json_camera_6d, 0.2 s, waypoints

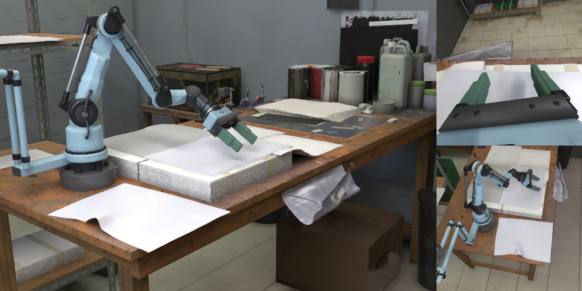R 77 -9 1585, 72 65 -25, -50 23 -83, 83. Camera 512, -2 -97 -26
{"arm": {"position": [0.077, -0.009, 1.585], "rotation": [0.480, -0.726, -0.492, -0.501, 0.234, -0.833], "gripper": 0.083}}

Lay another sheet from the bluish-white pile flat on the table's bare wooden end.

{"arm": {"position": [0.076, 0.005, 1.587], "rotation": [0.480, -0.726, -0.493, -0.501, 0.235, -0.833], "gripper": 0.083}}
